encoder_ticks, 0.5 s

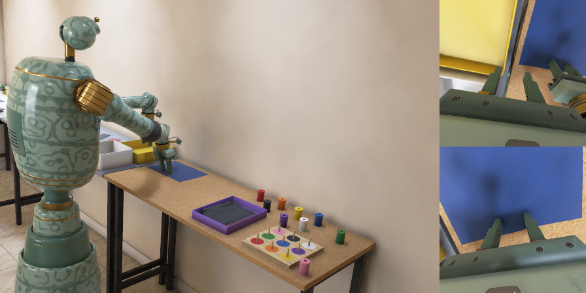R joints 64 -7 -79 48 71 -84 76, 550 39 -1, 22 2 -98, 9 -100 0, 45. L joints 62 30 -58 85 101 -122 -88, 525 190 104, 0 -1 -100, 9 -100 1, 45. Torso joints 349. Base. Camera -605 -1734 754, 62 74 -28, 78 -62 8
2777,1974,1151,2589,2853,1091,2911,45,2751,2385,1384,3012,3199,663,1044,45,349,0,0,2048

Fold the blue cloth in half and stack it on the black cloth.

2740,2070,1118,2815,2857,1005,3063,44,2752,2385,1384,3012,3200,663,1045,45,349,0,0,2048
